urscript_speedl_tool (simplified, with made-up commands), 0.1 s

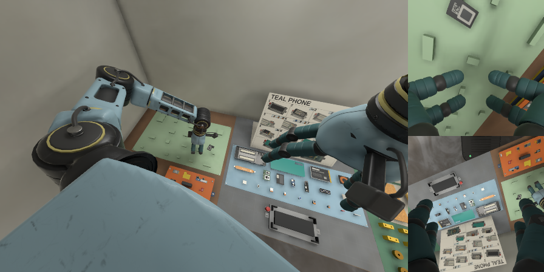R 180 231 78, 0 100 0, -80 0 60, 112, tips 19 -66 131, 19 66 131, -19 66 131, -19 -66 131. L -44 638 344, -17 98 -5, 3 -4 -100, 26, tips 19 21 109, 19 -21 109, -19 -21 110, -19 21 109. Base. Camera 684, 0 84 54, 100 0 0

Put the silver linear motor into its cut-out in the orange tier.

right: speedl(in_tool([0.000, 0.000, 0.000, 0.00, 0.00, 0.00]), a=5)
right: rq_move(0)
right: set_thumb([0.000, 0.000, 0.000])
right: set_index([0.000, 0.000, 0.000])
right: set_middle([0.000, 0.000, 0.000])
right: set_ring([0.000, 0.000, 0.000])
left: speedl(in_tool([-0.038, -0.270, 0.009, 0.24, -0.02, 1.22]), a=5)
left: rq_move(194)
left: set_thumb([0.000, 0.000, 0.000])
left: set_index([0.000, 0.000, 0.000])
left: set_middle([0.000, 0.000, 0.000])
left: set_ring([0.000, 0.000, 0.000])
set_base([0.000, 0.000, 0.00])
